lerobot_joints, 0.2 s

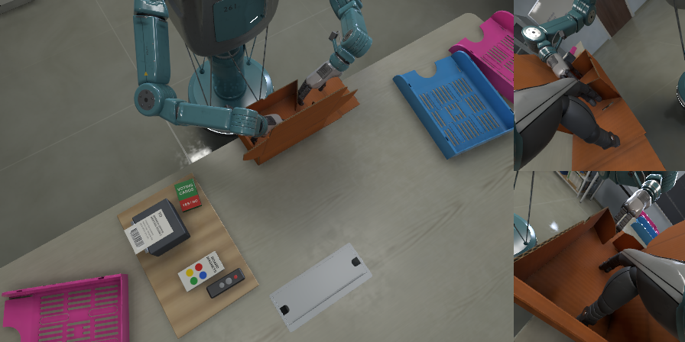R joints 63 33 -48 91 79 -81 -47, 530 -138 770, 1 -7 -100, 3 100 -7, 96, tips 15 -12 123, 21 103 125, 4 107 124. L joints 49 24 -35 102 71 -85 -41, 484 68 779, 0 -9 -100, -4 100 -9, 76, tips 15 -1 125, 21 -92 126, 4 -92 125. Torso joints 183. Base. Camera 902 -425 1744, -28 18 -94, 55 84 0
{"right_j1.pos": 62.6, "right_j2.pos": 33.3, "right_j3.pos": -47.8, "right_j4.pos": 91.2, "right_j5.pos": 79.2, "right_j6.pos": -81.2, "right_j7.pos": -46.9, "right_grip.pos": 100, "right_thumb_x.pos": 14.8, "right_thumb_y.pos": -12.0, "right_thumb_z.pos": 122.9, "right_index_x.pos": 20.6, "right_index_y.pos": 102.9, "right_index_z.pos": 125.1, "right_middle_x.pos": 4.1, "right_middle_y.pos": 107.4, "right_middle_z.pos": 123.9, "left_j1.pos": 49.2, "left_j2.pos": 24.0, "left_j3.pos": -34.8, "left_j4.pos": 102.5, "left_j5.pos": 71.2, "left_j6.pos": -84.8, "left_j7.pos": -40.8, "left_grip.pos": 79, "left_thumb_x.pos": 15.4, "left_thumb_y.pos": -0.9, "left_thumb_z.pos": 124.8, "left_index_x.pos": 21.1, "left_index_y.pos": -91.6, "left_index_z.pos": 125.6, "left_middle_x.pos": 3.9, "left_middle_y.pos": -92.0, "left_middle_z.pos": 125.3, "t1.pos": 183.2, "forward.pos": 0.0, "left.pos": 0.0, "turn_left.pos": 0.0}

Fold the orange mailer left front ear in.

{"right_j1.pos": 62.9, "right_j2.pos": 32.8, "right_j3.pos": -48.9, "right_j4.pos": 90.4, "right_j5.pos": 78.0, "right_j6.pos": -81.9, "right_j7.pos": -46.4, "right_grip.pos": 100, "right_thumb_x.pos": 14.8, "right_thumb_y.pos": -12.1, "right_thumb_z.pos": 122.9, "right_index_x.pos": 20.7, "right_index_y.pos": 105.7, "right_index_z.pos": 124.0, "right_middle_x.pos": 4.1, "right_middle_y.pos": 105.5, "right_middle_z.pos": 126.8, "left_j1.pos": 48.2, "left_j2.pos": 20.9, "left_j3.pos": -38.2, "left_j4.pos": 106.5, "left_j5.pos": 66.6, "left_j6.pos": -83.8, "left_j7.pos": -34.9, "left_grip.pos": 80, "left_thumb_x.pos": 15.4, "left_thumb_y.pos": -1.0, "left_thumb_z.pos": 124.8, "left_index_x.pos": 21.2, "left_index_y.pos": -92.7, "left_index_z.pos": 125.4, "left_middle_x.pos": 4.3, "left_middle_y.pos": -92.6, "left_middle_z.pos": 125.2, "t1.pos": 182.6, "forward.pos": 0.0, "left.pos": 0.0, "turn_left.pos": 0.0}
